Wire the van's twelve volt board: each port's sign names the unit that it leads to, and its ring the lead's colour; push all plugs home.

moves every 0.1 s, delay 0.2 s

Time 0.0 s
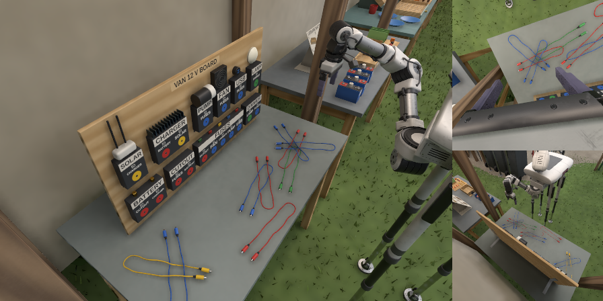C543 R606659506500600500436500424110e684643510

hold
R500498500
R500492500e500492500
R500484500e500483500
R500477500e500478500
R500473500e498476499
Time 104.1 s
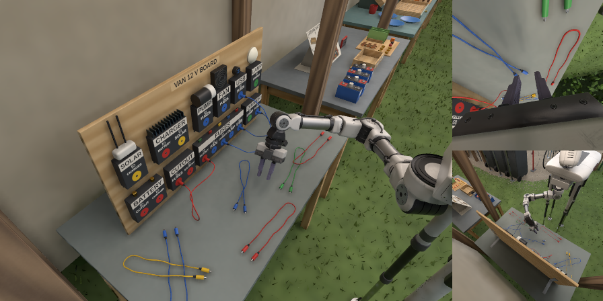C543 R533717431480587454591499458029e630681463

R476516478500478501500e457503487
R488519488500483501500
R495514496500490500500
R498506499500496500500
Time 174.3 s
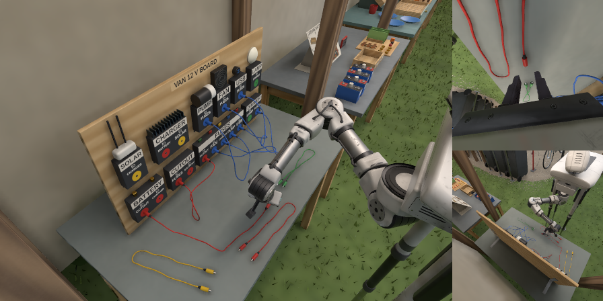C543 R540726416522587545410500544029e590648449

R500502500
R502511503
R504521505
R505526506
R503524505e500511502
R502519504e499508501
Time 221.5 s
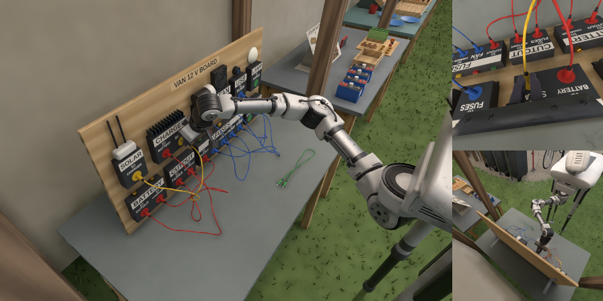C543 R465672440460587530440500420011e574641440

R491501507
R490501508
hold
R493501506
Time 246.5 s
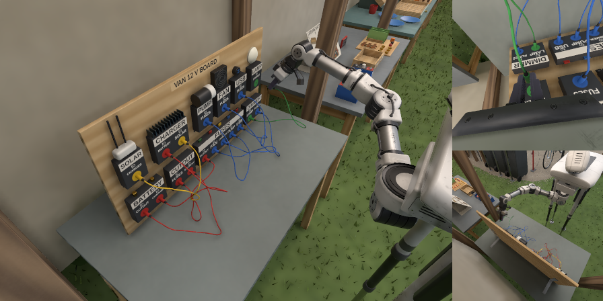C543 R553672534460586531439500421012e635642450

R493501505
R486502510
R482502512
R483500512
R487499509
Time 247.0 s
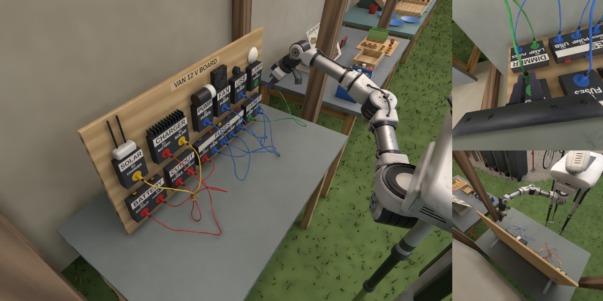C543 R550673536460586530440499420012e628643451

R491500507
R493500506
R493500505
R493500505
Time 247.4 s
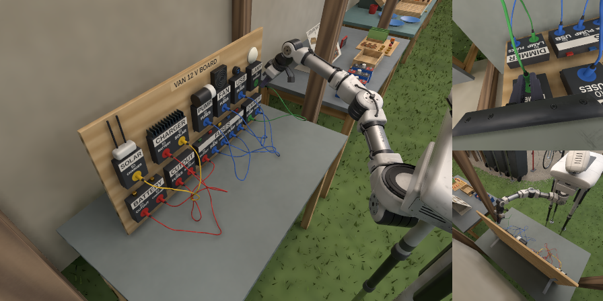C543 R544673540460586530440500420012e619644452

R494500505
R494500505
R493501505
R491501505
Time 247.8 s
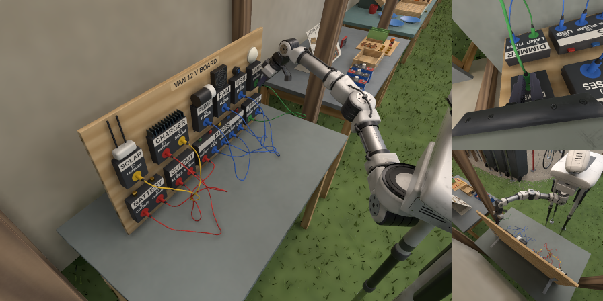C543 R542673542460587530439500420012e614644452

R490502506
hold
hold
hold
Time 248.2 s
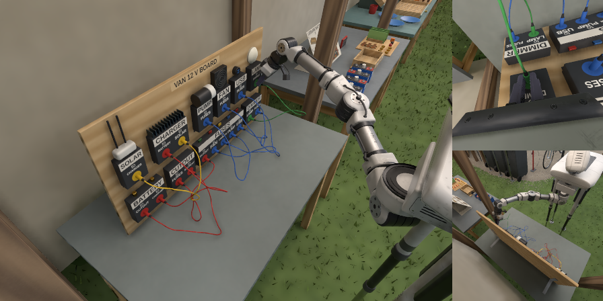C543 R541673543461587529439500420012e609644452

R496501502501500500500
R499501500500500500517
hold
R499501500
hold
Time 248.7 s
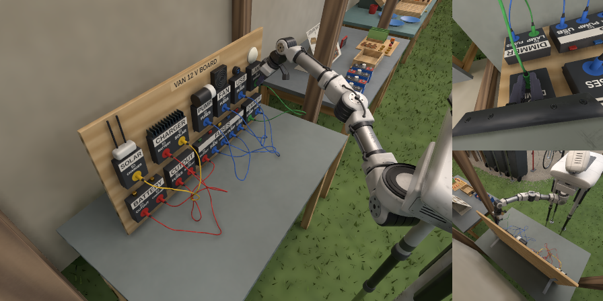C543 R541673543461587529439500420012e609644452

hold
hold
R502498499
R510489494e517490498
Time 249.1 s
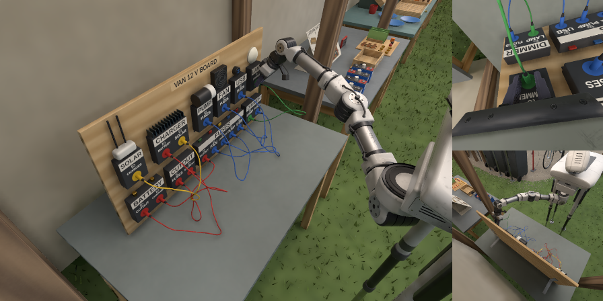C543 R540673543461587529440500420029e609644452

R518478487
R525469482
R529467479500500500505
R534471475
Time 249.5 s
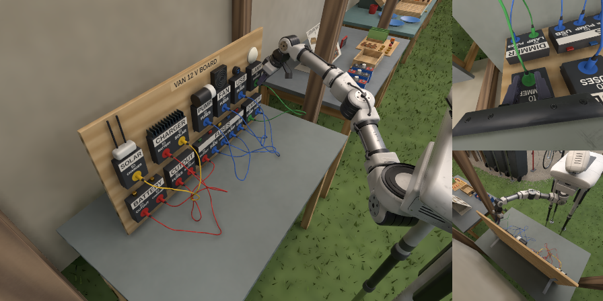C543 R545667540461587530439500420029e620639451

R539479472500499499540
R543493470500499499540
R543506469499500500540e558501483
R537512473499500500540e550504483
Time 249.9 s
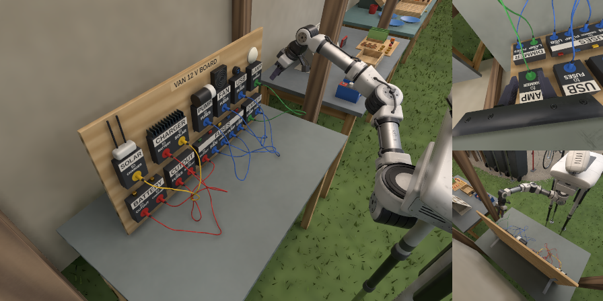C543 R560656528461587530440501420055e642635445

R528512480499500500534e536505486
R515508489
hold
hold
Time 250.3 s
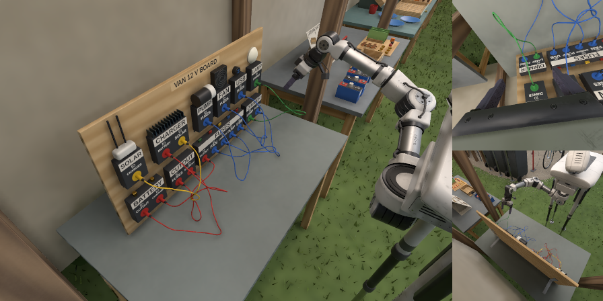C543 R574660518461587530439501421110e658636439

hold
hold
hold
R500500500
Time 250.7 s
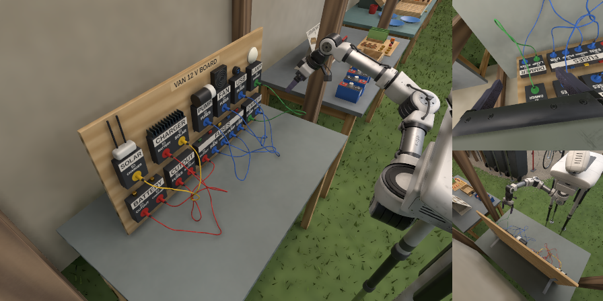C543 R575660518461587530439500420110e658636439

hold
hold
hold
hold
